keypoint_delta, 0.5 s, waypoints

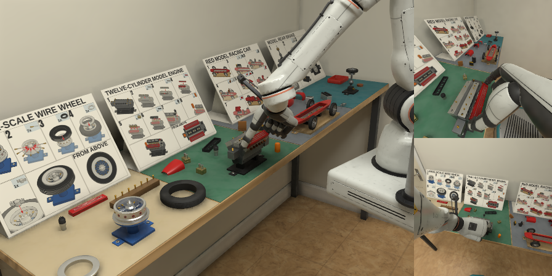R 138 528 1275, -39 86 32, 64 1 77, 79, tips 21 -2 177, 21 132 179, 9 64 89, -15 61 79, -31 59 72. Base. Camera 641, -2 38 92, 100 5 0

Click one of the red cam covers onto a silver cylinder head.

R501499501509501508489502486t502540500i502463500m500500500r500500500l501500500 B500500500
